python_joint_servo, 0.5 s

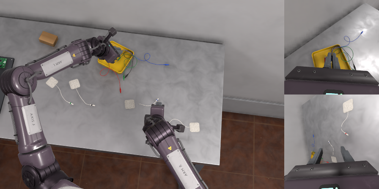R joints 99 4 -85 86 -69 -19 34, 547 159 107, 50 35 -79, -54 -58 -61, 60. L joints -35 127 4 86 -15 17 -60, 631 487 49, 62 -7 -78, -11 -99 0, 3. Torso joints 559. Camera 62 -177 1634, 29 26 -92, 74 -67 4
right.servo_j([1.722, 0.072, -1.483, 1.497, -1.212, -0.335, 0.600])
right.gripper.move(0.060)
left.servo_j([-0.611, 2.212, 0.062, 1.500, -0.261, 0.292, -1.046])
left.gripper.move(0.003)
torso.move(0.559)

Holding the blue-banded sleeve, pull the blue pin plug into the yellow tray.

right.servo_j([1.745, 0.101, -1.451, 1.546, -1.268, -0.312, 0.633])
left.servo_j([-0.612, 2.213, 0.063, 1.499, -0.261, 0.293, -1.044])
left.gripper.move(0.000)
